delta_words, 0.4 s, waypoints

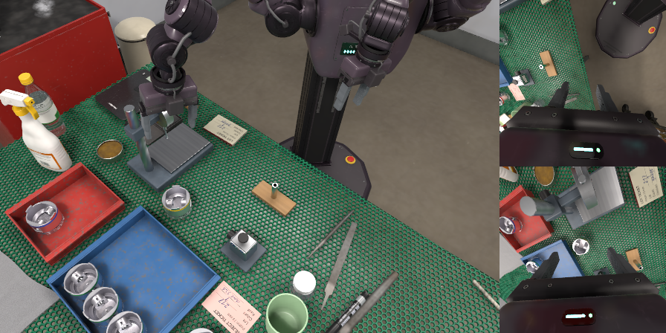R -177 607 587, -13 99 -3, 87 12 47, 94. L 248 600 671, -16 98 -6, 86 17 49, 53. Camera 852, 1 79 62, 100 -1 0

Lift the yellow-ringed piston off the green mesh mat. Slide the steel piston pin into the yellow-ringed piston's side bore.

R right 6 down 50 near 21 tipaway 3 ccw 31 tipleft 11 L left 49 down 49 near 37 tipaway 3 ccw 33 tipleft 16 close 8
